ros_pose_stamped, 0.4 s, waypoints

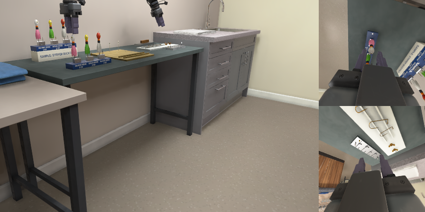R 261 -448 1002, -26 -31 -91, 77 -64 0, 45. L 322 456 998, 0 0 -100, 99 -15 0, 32. Base. Camera -564 1430 1099, 37 -86 -35, -91 -41 3
right_pose: {position: {x: 0.2606, y: -0.4482, z: 1.0023}, orientation: {x: 0.885, y: 0.415, z: -0.189, w: 0.088}}
right_gripper: {position: 0.0450}
left_pose: {position: {x: 0.3219, y: 0.4565, z: 0.9977}, orientation: {x: -0.757, y: -0.654, z: -0.003, w: 0.000}}
left_gripper: {position: 0.0322}
base: {forward: 0.0000, left: 0.0000, turn_left: 0.000}

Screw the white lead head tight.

right_pose: {position: {x: 0.2606, y: -0.4481, z: 1.0023}, orientation: {x: 0.885, y: 0.416, z: -0.189, w: 0.088}}
left_pose: {position: {x: 0.3221, y: 0.4567, z: 1.0441}, orientation: {x: -0.757, y: -0.653, z: -0.003, w: 0.001}}
left_gripper: {position: 0.0702}
base: {forward: -0.0001, left: 0.0001, turn_left: 0.000}
